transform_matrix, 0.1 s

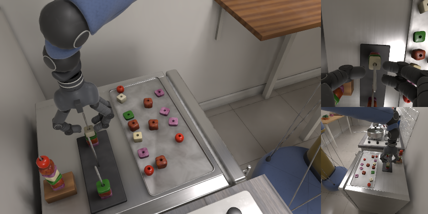R 1038 -146 948, 0 0 -100, -100 -4 0, 31, tips 0 -29 158, 15 25 160, -15 25 160. Camera 971 361 1548, -20 -64 -74, -95 31 -1
matrix: 0.042 -0.999 0.003 1.038 -0.999 -0.042 0.004 -0.146 -0.004 -0.003 -1.000 0.948; gripper: 0.031; thumb: 0.000 -0.029 0.158; index: 0.015 0.025 0.160; middle: -0.015 0.025 0.160

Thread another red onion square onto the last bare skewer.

matrix: 0.041 -0.999 0.000 1.026 -0.999 -0.041 0.002 -0.126 -0.002 0.000 -1.000 0.957; gripper: 0.033; thumb: 0.000 -0.028 0.158; index: 0.015 0.026 0.160; middle: -0.015 0.027 0.160
